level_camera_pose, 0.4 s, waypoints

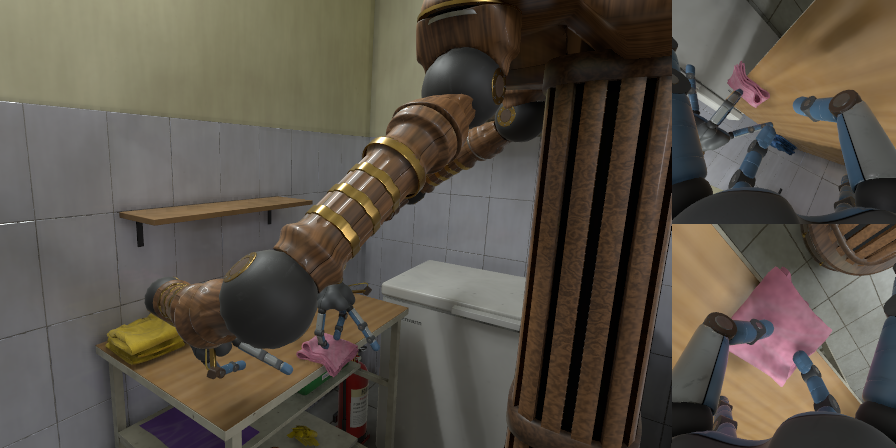R 0 542 1096, 0 100 0, -49 0 -87, 43, tips 0 -32 179, 143 0 160, 0 32 178, -143 0 161. L -206 483 895, 41 71 58, -41 71 -58, 40, tips 0 29 179, 145 0 159, 0 -30 179, -146 0 158. Base. Camera 592, 0 17 98, 100 -3 0
R500635524500600500451500413043t500500500i500500500m500500500r500500500 L448621474541571558459571442040t500500500i500500500m500500500r500500500 B500500500

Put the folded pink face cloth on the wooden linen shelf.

R500635524500600500451500413051t500495500i503500497m500504501r495500496 Li501500499m500499499
